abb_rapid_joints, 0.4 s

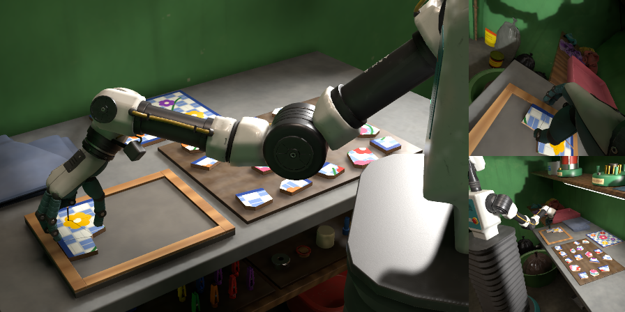R joints 41 -3 59 24 -71 -45, 630 -128 918, 2 2 -100, 72 69 3, 60, tips 15 9 124, 24 84 126, 6 84 126, -10 41 65, -22 39 59. Torso joints 454. Base. Camera 111 720 1599, 23 -84 -49, -97 -26 -1
MoveAbsJ [41.1,-2.6,58.7,24.4,-71.4,-44.6], vmax, fine, tool0;
g_MoveTo 60.2;
Set_thumb [15.3,9.1,124.3];
Set_index [24.1,84.3,125.7];
Set_middle [5.9,84.3,125.8];
Set_ring [-10.2,40.8,65.3];
Set_little [-21.8,39.2,59.1];
Set_torso [453.8];
Set_base [0.0,0.0,0.0];

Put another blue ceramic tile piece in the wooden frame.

MoveAbsJ [28.5,-1.3,79.1,12.6,-72.0,-21.5], vmax, fine, tool0;
g_MoveTo 60.5;
Set_thumb [15.6,9.2,124.3];
Set_index [24.1,84.5,125.7];
Set_middle [5.9,84.5,125.8];
Set_ring [-10.2,40.7,66.1];
Set_little [-21.5,39.4,59.5];
